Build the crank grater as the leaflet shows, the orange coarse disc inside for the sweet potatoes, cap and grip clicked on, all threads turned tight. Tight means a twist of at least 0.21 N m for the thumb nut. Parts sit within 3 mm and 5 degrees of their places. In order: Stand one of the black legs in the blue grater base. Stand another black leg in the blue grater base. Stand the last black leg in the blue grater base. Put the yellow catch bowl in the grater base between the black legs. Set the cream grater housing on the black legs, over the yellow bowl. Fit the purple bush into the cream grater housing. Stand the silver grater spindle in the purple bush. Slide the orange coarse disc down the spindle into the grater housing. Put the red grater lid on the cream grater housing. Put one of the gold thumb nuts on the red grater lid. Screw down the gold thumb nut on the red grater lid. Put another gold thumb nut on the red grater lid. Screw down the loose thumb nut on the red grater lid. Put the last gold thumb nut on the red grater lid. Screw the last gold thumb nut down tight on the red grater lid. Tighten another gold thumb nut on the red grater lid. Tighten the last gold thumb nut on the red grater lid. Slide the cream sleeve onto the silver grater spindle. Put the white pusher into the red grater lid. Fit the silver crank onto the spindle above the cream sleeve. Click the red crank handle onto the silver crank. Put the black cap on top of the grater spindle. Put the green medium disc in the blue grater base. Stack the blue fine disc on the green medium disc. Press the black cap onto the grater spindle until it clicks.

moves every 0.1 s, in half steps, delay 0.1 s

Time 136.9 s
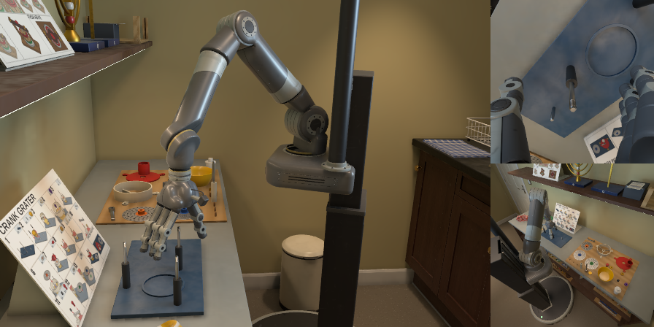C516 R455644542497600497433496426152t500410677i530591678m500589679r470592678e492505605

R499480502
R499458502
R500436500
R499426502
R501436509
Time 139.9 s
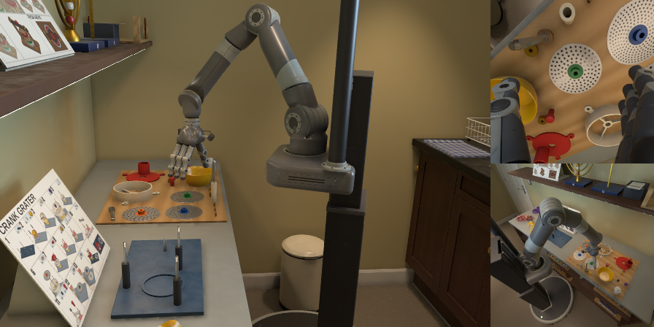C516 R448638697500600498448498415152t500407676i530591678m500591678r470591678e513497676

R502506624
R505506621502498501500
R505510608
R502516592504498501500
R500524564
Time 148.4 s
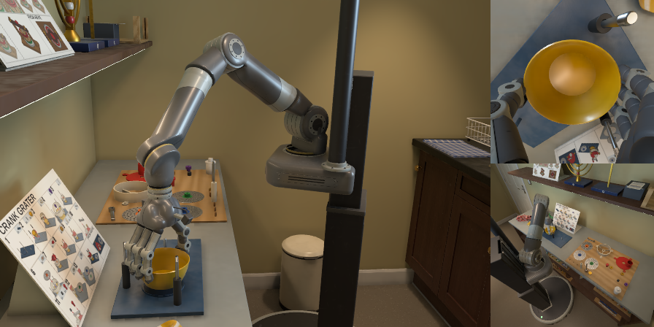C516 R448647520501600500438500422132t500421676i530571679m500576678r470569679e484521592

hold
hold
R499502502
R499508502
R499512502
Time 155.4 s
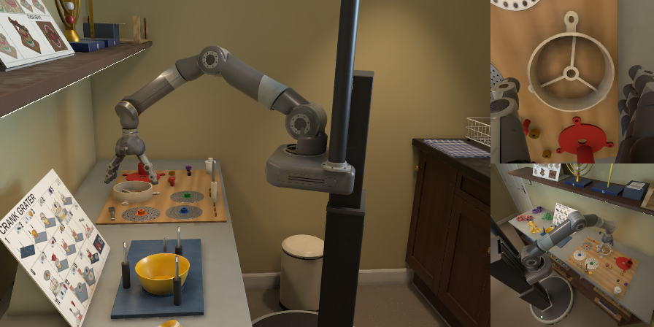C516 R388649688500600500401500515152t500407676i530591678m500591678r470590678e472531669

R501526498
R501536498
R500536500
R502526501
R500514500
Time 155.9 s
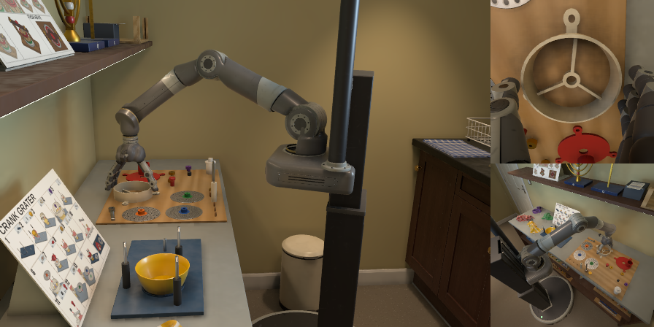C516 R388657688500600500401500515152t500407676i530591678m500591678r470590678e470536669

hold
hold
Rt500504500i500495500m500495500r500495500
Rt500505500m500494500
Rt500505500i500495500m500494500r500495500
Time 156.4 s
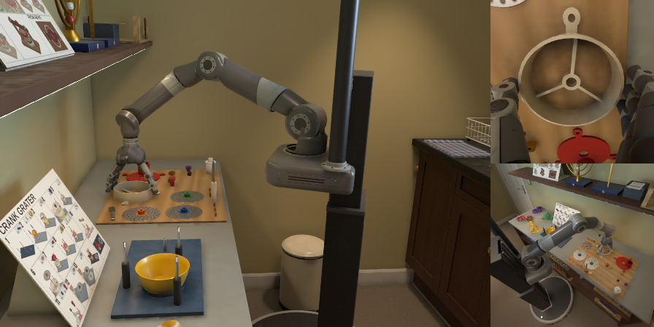C516 R388658688500600500401500515152t500411676i530586678m500586678r470586678e470536669

R500500500t500504500i500496500m500496500r500497500
Rt500504502i500498501m500497501r500498501
Rt500515505i500493502m500491503r500493502
Rt500526506i500488503m500486504r500487503
R500494500t500523506i500490503r500489503
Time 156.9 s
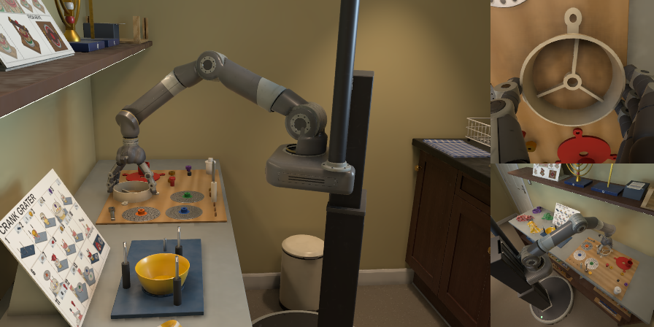C516 R388658688500600500401500515145t500416678i530580680m500585678r470580679e470536669

R500488500t500521504i500491502m500482504r500490502
R500478500t500519504i500492502m500483504
R500472500t500518504r500491502
R500476500t500516503i500493501m500485503r500492501
R500484500t500514503i500495501m500486503r500493501
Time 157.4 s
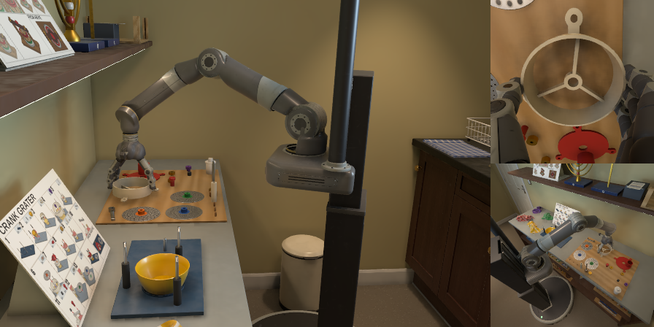C516 R388653688500600500401500515145t500416677i530579680m500585678r470580679e471533669

R500492500t500513503i500496501m500487503r500495501
Rt500511503i500498501m500491503r500497501
Rt500508502i500499500m500492502r500498501
Rt500506502i500499500m500493502
R501496498m500491503r500498501
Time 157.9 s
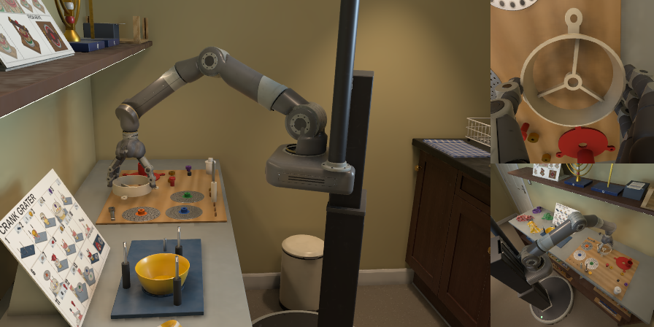C516 R388652688500600500401500515146t500415677i530580679m500585678r470580679e471532669

R505486487500494500500t500505501i500499500
R512476468500484500500
R523474442500472500500t500507502m500491502
R530474417500460500500
R537476399501450498500t500508502i500498500m500491502r500497500e525450477
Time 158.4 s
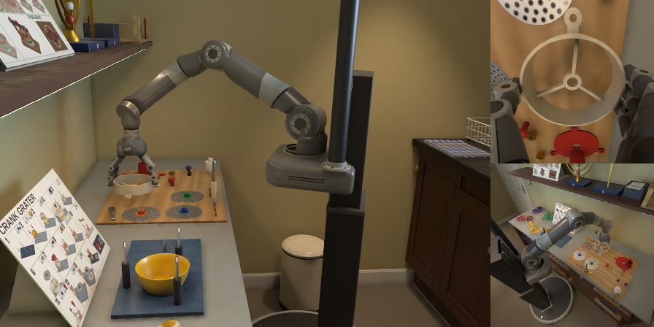C516 R393646676499600500400499494146t500415677i530580679m500584678r470580680e475523665

R540476389501444498500e526452475
R541476387498442499500t500507502i500499500r500498500e524456468
R542474385498442499500t500506501m500493501r500499500e523460466
R543474384499444497500t500504501i500501500m500494501e521464467
R542474385501444498500t500503501r500500499
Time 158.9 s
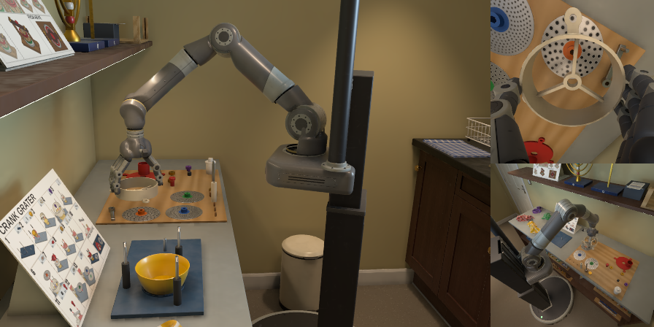C516 R403640647499600500416499446146t500414676i530580679m500584677r470580679e481513658

R541474387501442498500t500502501i500501500m500495502r500501500
R541474387499442497500t500502501i500501500
R542474385498444499500t500501500m500496501r500501500
R542474385498444499500
R542472385499442497500t500504501m500495501r500499500
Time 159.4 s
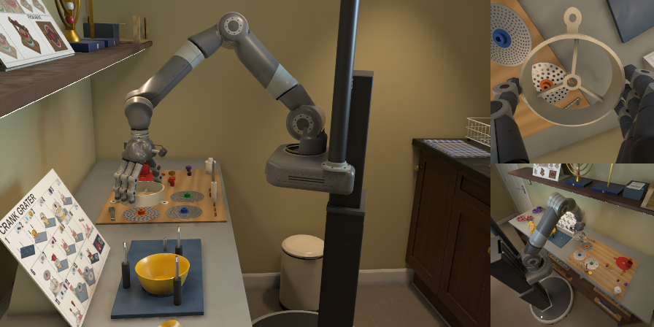C516 R416633612500600500463500407148t500413676i530581679m500584678r470581679e487504646

R541474387501442498500
R542474385500444500500i500499500m500495501
R540474385498444499500
R540474385498442499500
R539476387500442500500t500503501
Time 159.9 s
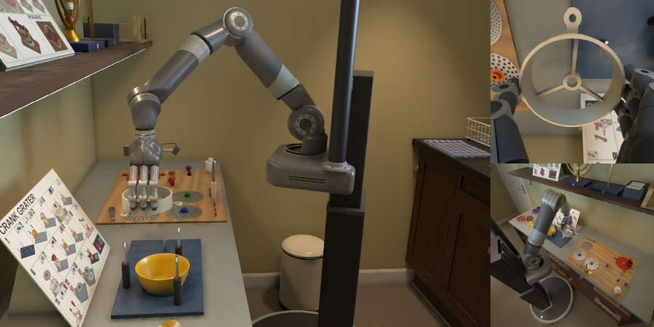C516 R427626580500600500519500402147t500413676i530580679m500584677r470580679e488502636

R540476385500444500500t500502501i500501500
R543478384498444499500m500496502r500501500
R540480385498444499500
R540480385500444500500m500496501e480526450
R538482384500444500500t500504501i500499500m500495501r500499500e482528444
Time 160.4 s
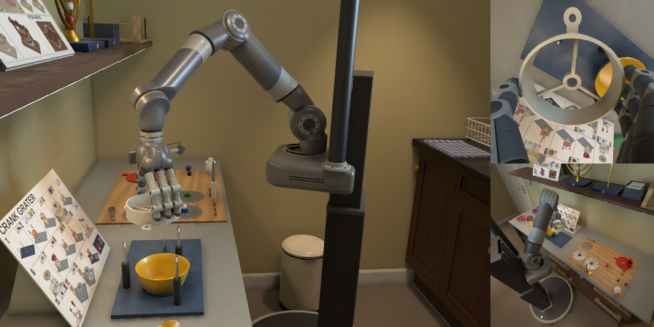C516 R439619547500600501568500427148t500413676i530581679m500584678r470581679e485506623

R537484386500446500500t500506502i500498500m500494501r500498500e485530437
R536490396500452500500e488530438
R530500413498460499500
R519512441498472499500t500503501i500501500m500495502
R510520467498484499500
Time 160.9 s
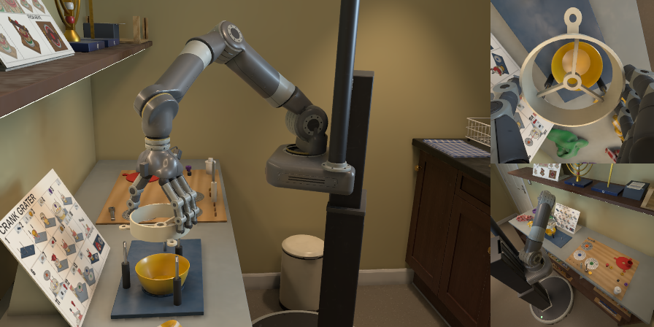C516 R447619522500600501592500461147t500414676i530580679m500584677r470580678e481514607

R505514487t500502500m500495501r500501500
Ri500501500
R499498502499500502500
Rt500502501m500496501
R500500500
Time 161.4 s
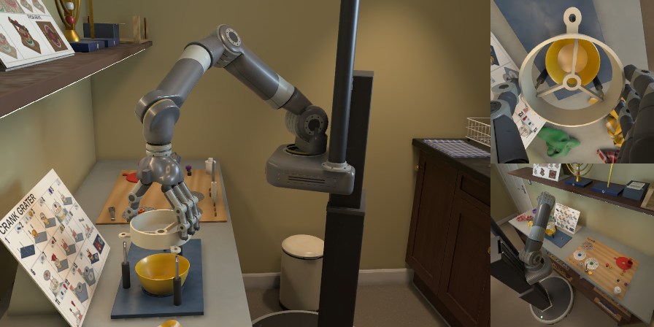C516 R448621520500600501593500464147t500413675i530582679m500584677r470581678e481516605

R502504501m500497501
R502508501498500499500
R502512501
R501514503497500501500t500503501m500496502
R502514501
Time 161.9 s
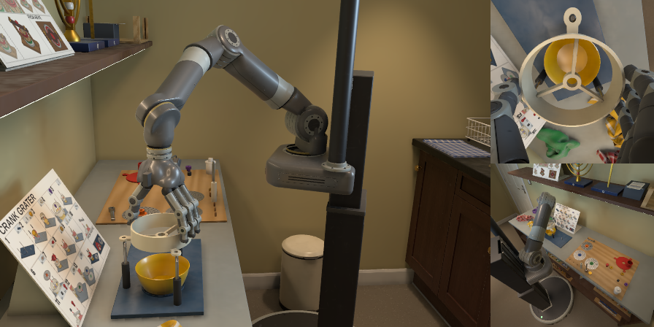C516 R448624520500600499593500464148t500413676i530582679m500584677r470581678e480516606

R502510501t500504501i500499500m500495501r500499500
R500508500t500505501m500494501
Ri500498500r500498500
R499500502i500499500r500499500
Rt500503501m500495502
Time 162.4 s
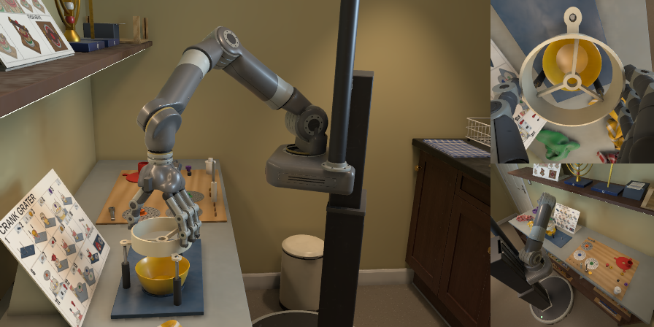C516 R448626520500600499593500464147t500414676i530580679m500584677r470580678e479517606

Rt500502501i500501500r500501500
hold
R500500500t500502501i500502500m500496501
R500512500
R500526500
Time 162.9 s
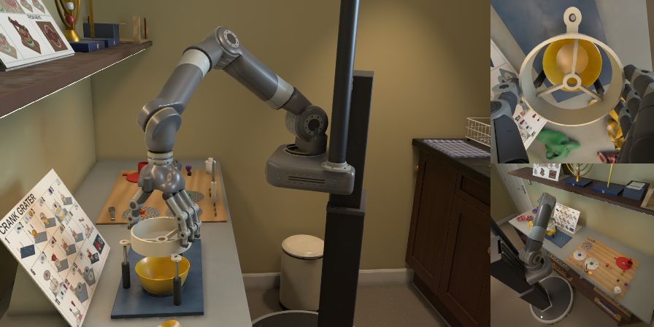C516 R448627520500600499593500464148t500413676i530582679m500584678r470581678e479518606

R500542500
R502550501i500499500
R502544501t500503501
R500530500
R500518500m500495501
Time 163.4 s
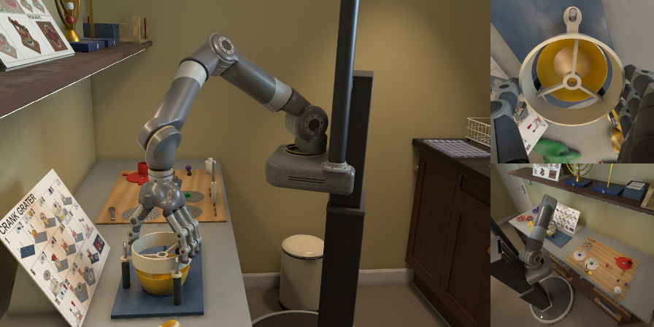C516 R448638520500600499593500464147t500413676i530581679m500584677r470581678e476523603

R500508500t500502501m500497501
Rt500501500m500499500
Rt500499500i500501500m500501500r500501500
Rt500498500i500503500m500502500r500503500
Rt500496500i500504500m500503500r500504500
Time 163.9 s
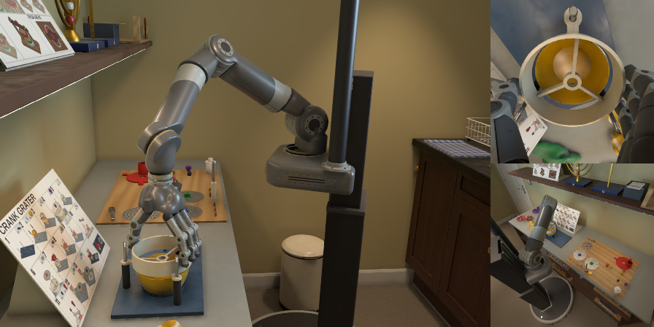C516 R448639520500600499593500464151t500412676i530583679m500586677r470582678e476523603

Rt500495500i500505500m500504500r500504500
Ri500505500m500504501r500506500
Ri500504500r500505500
hold
hold
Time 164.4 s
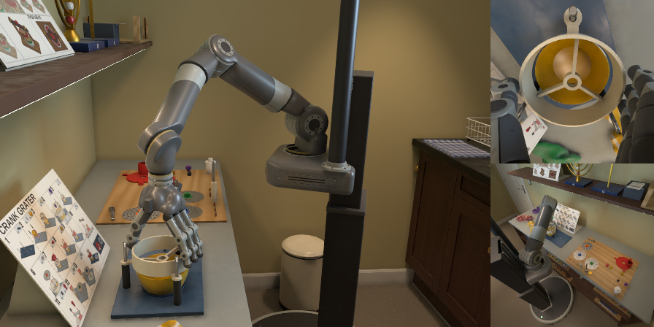C516 R448639520500600499593500464152t500407675i530590678m500591678r470590678e476523603

hold
hold
R502484501
R502468501
R499462502
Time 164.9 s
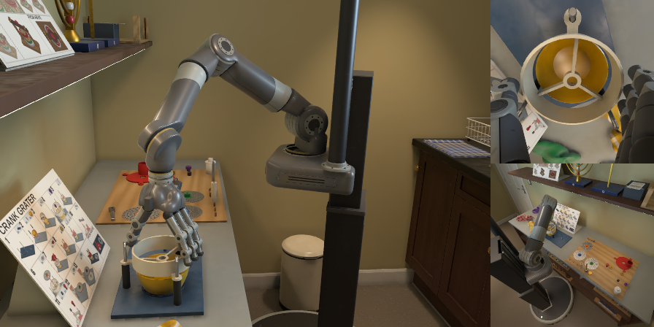C516 R448636520500600499593500464152t500407675i530590679m500591678r470590678e477521604

R499468502
R500482500
hold
hold
R500500500
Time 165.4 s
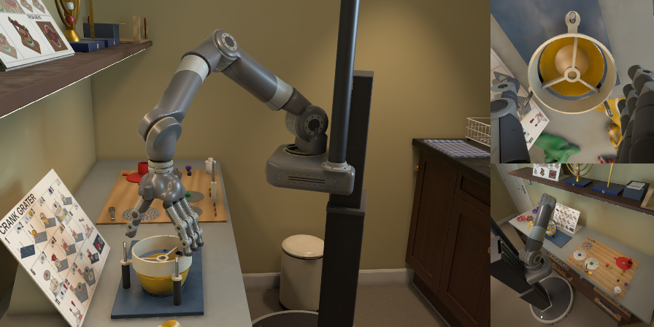C516 R448631520500600499593500464152t500407675i530590679m500591678r470590678e478519605

Ri500501499
Ri500506497r500506498
Ri500517491r500516492
Ri500522488r500523487
Ri500520488r500520488
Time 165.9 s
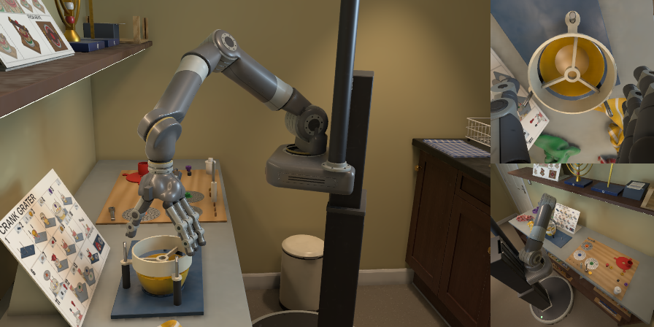C516 R448631520500600499593500464152t500407675i530605671m500591678r470605671e478519604

Ri500516489r500516489
Ri500512491r500513490
Ri500509493
Rr500504496
R499496502
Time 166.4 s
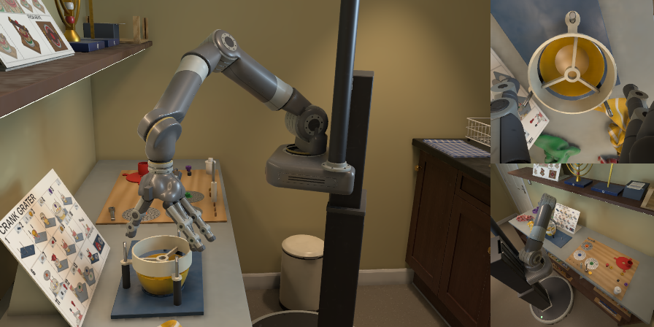C516 R448631520500600499593500464152t500407676i530625657m500591678r470624657e478519604

R500482506
R501468515500504500500t500505500m500495500
R499466542500512500500t500513500m500487500
R495474573500522500500t500512500m500488500
R493484600501530498500t500510500m500489500e516458574
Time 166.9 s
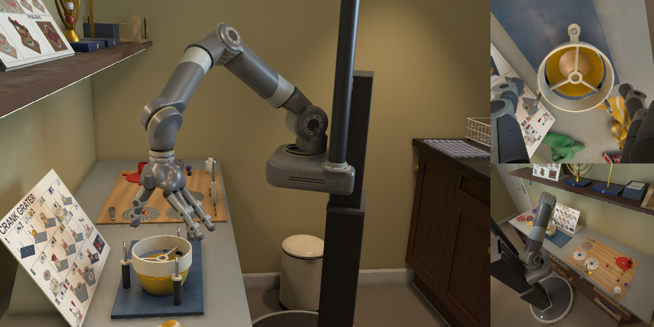C516 R448625529499600499589500455138t500418676i530625657m500579678r470624657e481512612

R492492616501534498500t500508500m500489500
R493498623500534500500t500507500m500489500
R495502626500536500500t500506500m500489500
R493502623501536498500t500506500m500489500
R491502624501536498500t500507500m500489500
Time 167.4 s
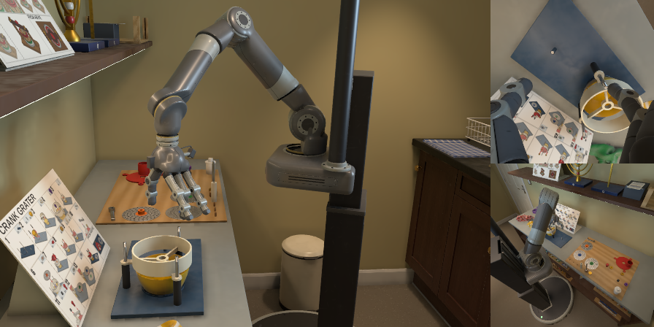C516 R446624563499600499569500428111t500428677i530625657m500563678r470624657e491500633

R493504625501536498500t500508499m500489500
R495504624501536498500t500509499m500489500
R493504623503536499500t500509500m500488500
R491506624503538499500t500509500m500488500
R491506623500536500500t500509500m500488500
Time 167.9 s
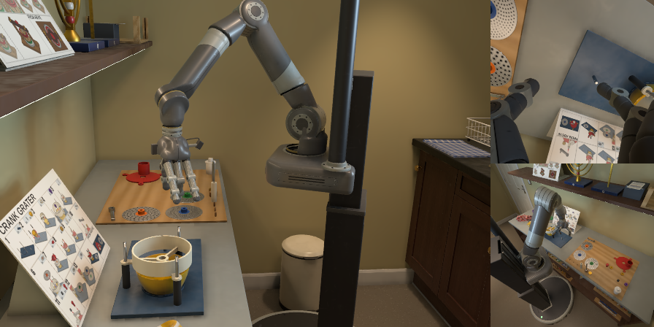C516 R444625597499600499539499408082t500440676i530625657m500545678r470624657e503493646

R493506625500536500500t500509500m500488500
R495508626503536499500t500509500m500489500
R493508623503536499500t500511500m500494500
R493508623503536499500t500511500m500496500
R493510625502536501500t500512500
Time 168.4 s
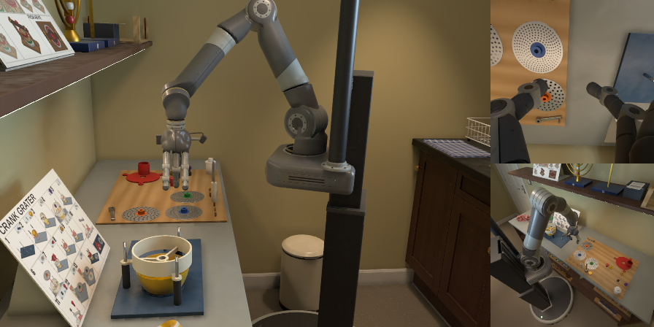C516 R442627632500600499505499400055t500454676i530625657m500532678r470624657e510491656

R491510623500536500500t500512500m500499500
R493510623500536500500t500504499m500494498r500500501e506512543
R493512623502536501500t500512497i500496503m500480494r500496503e503514544
R493512623502536501500t500502499i500499500m500498499r500500501
R493514623503536499500t500510498i500497502m500492498r500496503
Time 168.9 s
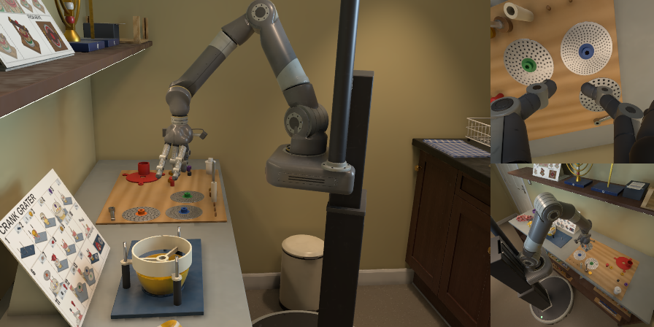C516 R440631667499600499470499405029t500467675i530622659m500519675r470622659e512494668

R491514623503536499500t500500501i500503498m500512503r500503498
R491516623500536500500
R493516623500536500500r500502498
R493516623502536501500
R492516621502536501500
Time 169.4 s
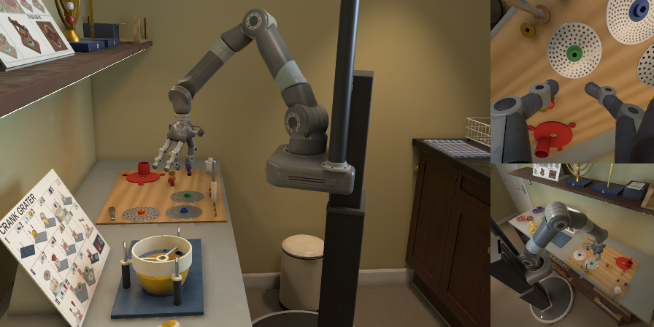C516 R438635702500600499439499421040t500467675i530624657m500531678r470624657e509502681

R493516623502536501500
R493518623502536501500
R492518621502536501500
R492518621502536501500
R493518623502534501500
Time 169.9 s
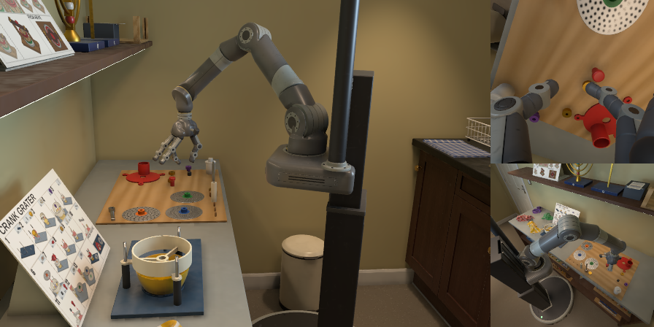C516 R436640736500600499415500447040t500467676i530624658m500531678r470624657e505515694

R493518623502534501500
R491520623502536501500
R491522618502536501500
R493530606502530501500
R494536587502524501500
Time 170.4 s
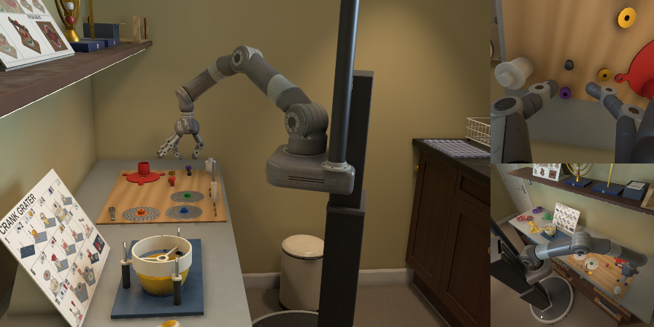C516 R434645766500600499403500476040t500467676i530624658m500531678r470624657e500532704

R497536556502516501500
R496534528502508501500
R498520510
hold
hold
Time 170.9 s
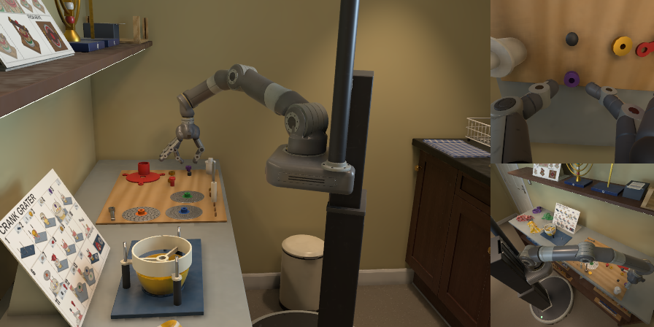C516 R433653777500600499401500486040t500467676i530624658m500531678r470624657e496550710

hold
R499510497
R499522497
R499530497
R500530500
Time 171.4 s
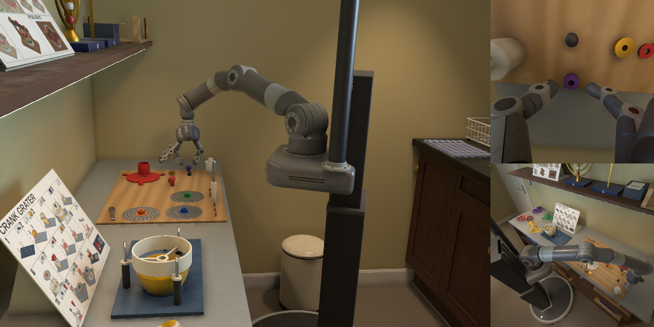C516 R433657777500600500401500486040t500467676i530624658m500531678r470624657e496551710

R500524500
R500512500
hold
hold
Rt500503500m500496500
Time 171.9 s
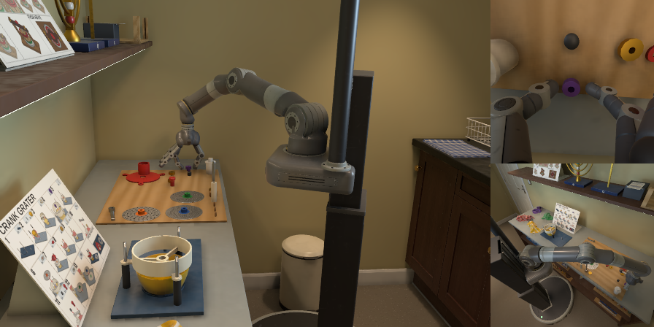C516 R433661777500600500401500486040t500467676i530624658m500531678r470624657e495553711

Rt500504500
Rt500504500m500495500
Rt500504500m500495500
Rt500504500m500496500
Rt500504500m500496500
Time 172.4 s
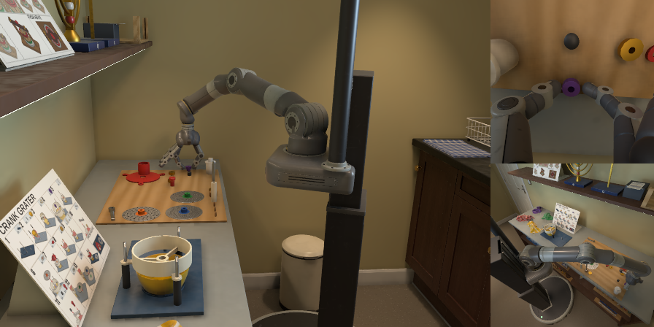C516 R433661777500600500401500486028t500473675i530624658m500524678r470624657e495553711

Rt500500501m500499500
Rt500504499i500499501m500493498r500498502
Rt500502500i500501499m500499500r500501500
Rt500505499i500499500m500493498r500499502
Rt500510497i500496503m500485495r500493506
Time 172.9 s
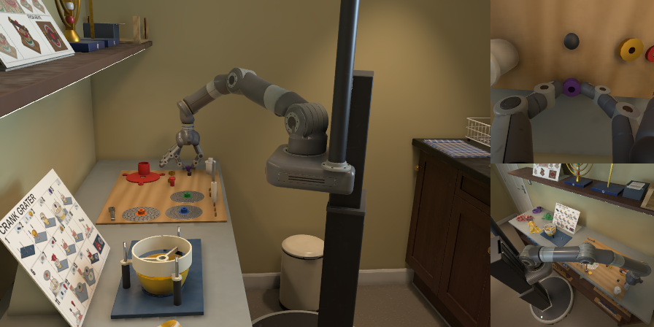C516 R433661777500600500401500486023t500475676i530623659m500521678r470625657e495553711

Rt500513495i500493506m500479492
Rt500511496i500493505m500483493r500490508
R500494500t500510497i500494504m500485495r500494504
R500486500t500508498i500495503m500487496r500496503
R500478500i500492505m500488496
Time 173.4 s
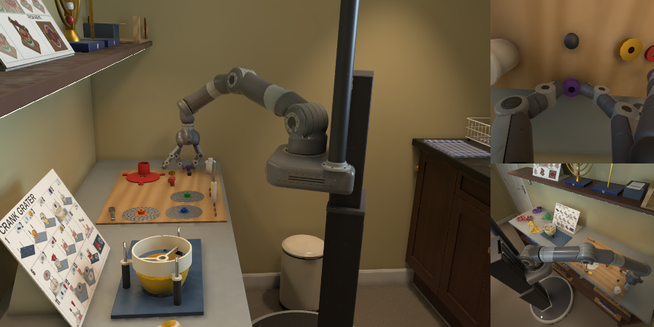C516 R433659777500600500401500486021t500476675i530610668m500520678r470608671e496553711

R500474500t500507498i500492505m500489496r500501499
R500478500t500506498i500492505m500491497
R501486498t500504499m500493498
Ri500498501m500494498r500498501
R500496500t500503499i500501499m500494498
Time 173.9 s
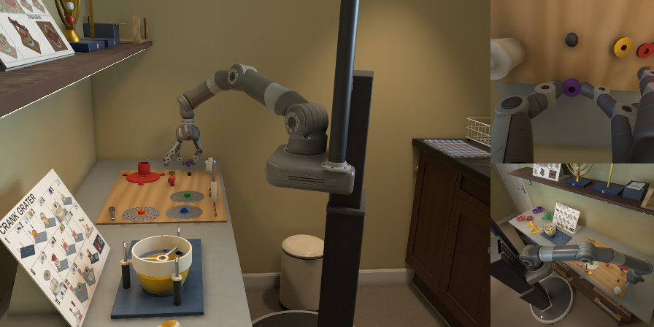C516 R433655777500600500401500486021t500476676i530601674m500520678r470608670e496550710

Ri500502498m500495498
Rt500503499i500503498r500500499
R499498497i500504497m500496498r500501499
R502490484i500503498m500494498r500500499
R502482465500498500500t500505499i500499500m500492498r500498501e517452489
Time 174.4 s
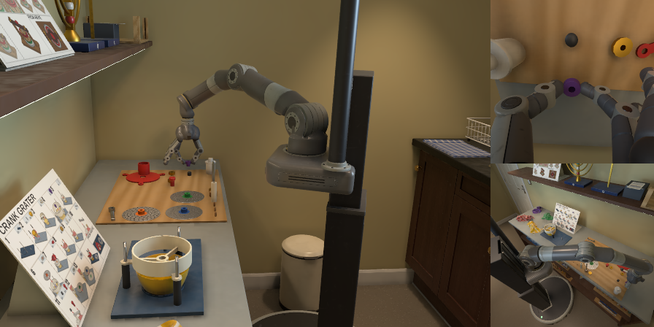C516 R433654776500600500401500486022t500475676i530605671m500521677r470606670e496547709

R504478437502496501500t500506498i500496503m500490497r500494503
R506482413500494500500i500493504m500490497r500493504
R506484391498494499500i500493504m500491497r500493504
R507488381498494499500t500505499m500492498r500495503
R507488377500492500500t500504499i500498501m500493498r500498501
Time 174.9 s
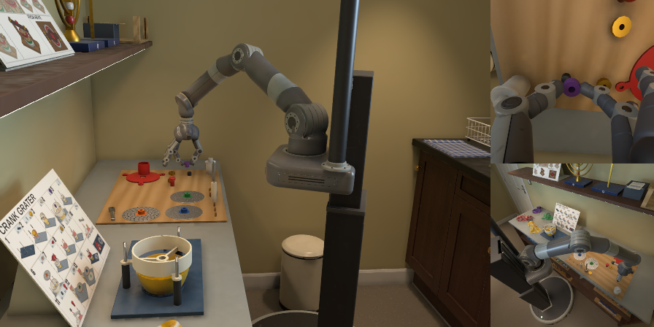C516 R435649751500600500402500481021t500476676i530598675m500520678r470598675e501526700

R507488377500492500500i500501499r500501499
R507486377498492499500t500503499i500504498m500494498r500504498
R507486377496492499500i500507496m500496498r500506497
R507486377498492499500i500508496m500496499r500508496
R507484377498492499500t500502499i500508495r500508495
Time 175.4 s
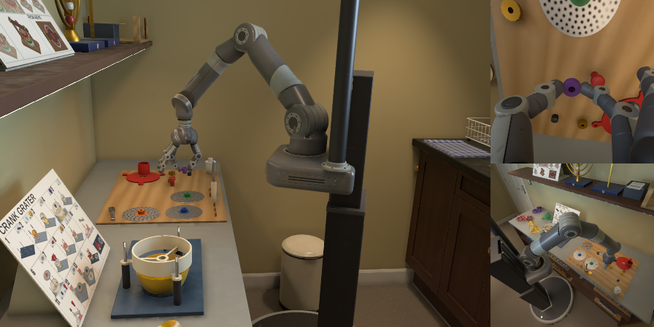C516 R436645716499600500404499473022t500475676i530603672m500521678r470603672e503509685

R507484377498492499500t500504499i500505497m500493498r500505497
R506484379499492497500i500501500r500501500
R505484381499492497500i500498501r500498501
R504484378498492499500m500494498
R504482378498492499500t500503499m500495498r500499500e509474452
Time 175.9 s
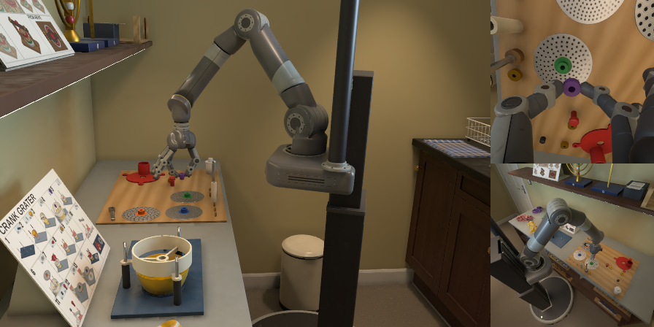C516 R438641682499600500406499466022t500475676i530606671m500521678r470605671e504498668

R504482378498492499500i500502499r500502499e506476453
R505482381498492499500i500503498m500496499r500503498e505478451
R505484381500492500500m500495498e503482450
R504484378500492500500t500504499i500501500m500493498r500501500
R504482378498492499500i500498501r500498501
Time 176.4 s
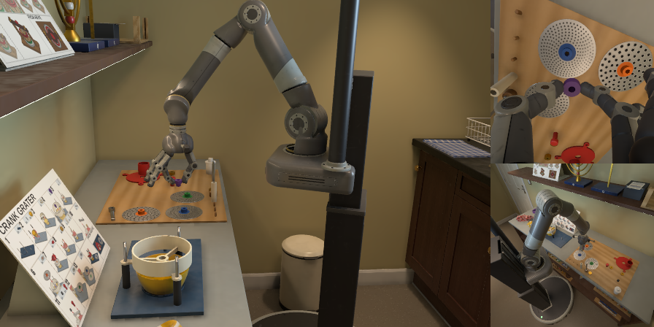C516 R439636648499600500409499459022t500475676i530608669m500521678r470608669e505493654

R504482378498494499500i500497502r500497502
R504482378498494499500i500496502r500496502
R504484378498492499500
R504484378498492499500
R504484378498492499500t500503499i500501500m500495498r500501500
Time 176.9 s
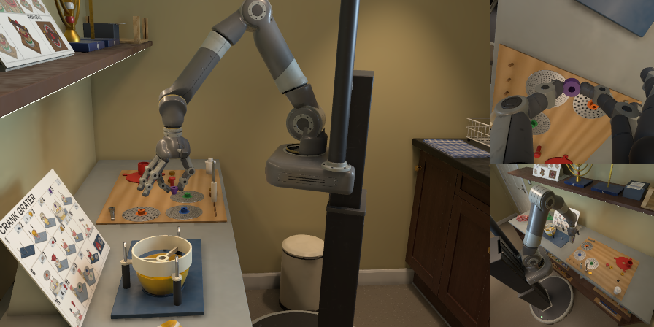C516 R440631614500600500412499453022t500475676i530604671m500521678r470604671e504491641

R506486379500492500500
R506486379499492502500
R504486378497492501500t500504499m500493498
R504488378498494499500t500505499i500498501m500492498r500498501
R506488379498494499500i500496502m500491497r500496502
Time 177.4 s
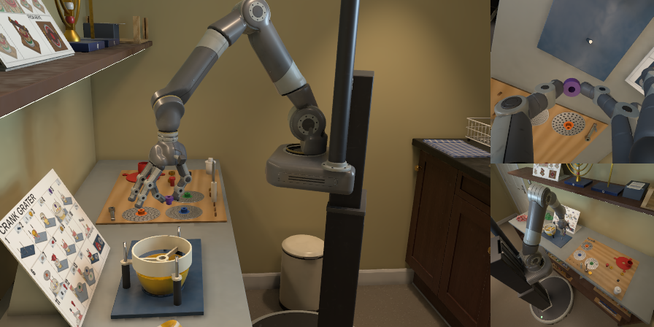C516 R442627579500600500415499447022t500475676i530605671m500520678r470605671e500494628

R506490379497492501500i500495502m500492497r500495502
R506490379499492502500t500504499i500496502m500493498r500496502
R508492379500494500500i500499500m500495499r500499500
R509494377498494499500t500503499i500504498m500496499r500504498
R509496377497494501500t500502499i500507496m500496499r500507496
